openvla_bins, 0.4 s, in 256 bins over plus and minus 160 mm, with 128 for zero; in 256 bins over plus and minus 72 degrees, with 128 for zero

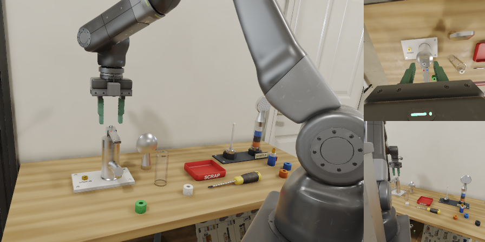R -210 -5 773, -8 96 26, 90 -4 43, 44. Base. Camera 415, 8 -96 -26

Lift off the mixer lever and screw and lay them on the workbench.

128 139 130 128 128 128 102 128 128 128
